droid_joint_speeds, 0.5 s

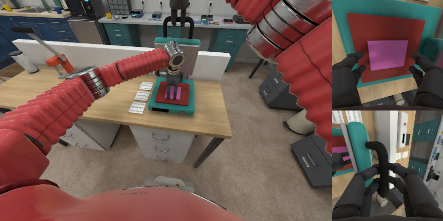R joints 106 -8 -74 40 63 -86 46, 720 50 417, 58 0 -82, 82 1 58, 0, tips 18 -11 148, 18 0 144, -18 4 146, -18 -7 147. L joints 75 17 -75 79 -120 89 59, 616 51 118, 26 0 -97, 97 0 26, 109, tips 18 62 147, 18 -62 147, -18 -62 147, -18 62 146. Torso joints 498. Camera 96 11 556, 62 10 -78, 15 -99 0

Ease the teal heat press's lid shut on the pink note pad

[0.00, 0.00, 0.00, 0.01, 0.00, 0.00, 0.00, 1.00, 0.000, 0.000, 0.000, 0.000, 0.000, 0.000, 0.000, 0.000, 0.000, 0.000, 0.000, 0.000, 0.01, 0.52, 0.12, 0.56, 0.16, 0.14, 0.00, 0.00, 0.000, 0.016, 0.000, 0.000, -0.015, 0.000, 0.000, -0.015, 0.000, 0.000, 0.015, 0.000, 0.000]
